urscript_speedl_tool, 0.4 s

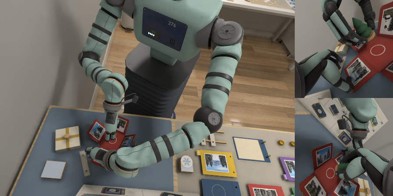R -50 661 301, 0 100 0, -13 0 -99, 21, tips 13 21 104, 18 54 105, 3 55 105. L -97 707 217, -13 99 5, 92 14 -35, 33, tips 13 -8 92, 13 -71 92, 5 -37 62. Base. Camera 1528, 10 80 59, 99 -13 0

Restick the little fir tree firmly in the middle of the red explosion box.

speedl(in_tool([-0.001, -0.002, 0.105, 0.00, 0.00, 0.00]), a=5) # right
rq_move(236) # right
set_thumb([0.000, 0.000, 0.000]) # right
set_index([0.000, 0.000, 0.000]) # right
set_middle([0.000, 0.000, 0.000]) # right
speedl(in_tool([0.000, 0.000, 0.000, 0.00, 0.00, 0.00]), a=5) # left
rq_move(150) # left
set_thumb([0.000, 0.000, 0.000]) # left
set_index([0.000, 0.000, 0.000]) # left
set_middle([0.000, 0.000, 0.000]) # left
set_base([0.000, 0.000, 0.000])
